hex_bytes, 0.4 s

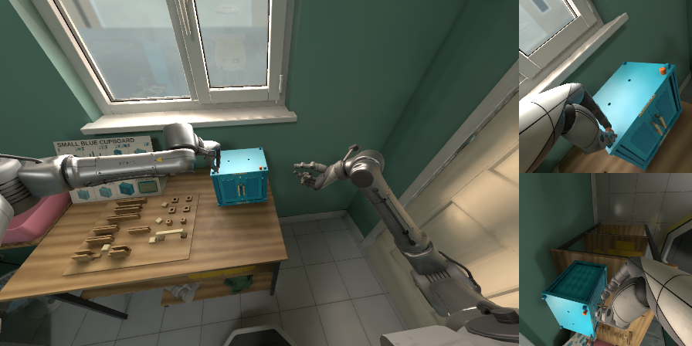R 146 439 496, -89 4 46, 3 100 -2, 7, tips 16 33 134, 17 68 136, 7 47 80, -11 43 71. L -172 450 529, 3 100 5, -24 6 -97, 0, tips 17 -38 134, 17 -59 136, 7 -48 68, -11 -46 60. Base. Head -7 42. Camera 695, 0 68 74, 100 0 0

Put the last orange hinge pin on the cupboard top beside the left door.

800800800800800800ED08008008008008008008008008008008008007F9802845800800800FFF800800800800800800800800800800800800800800800800800
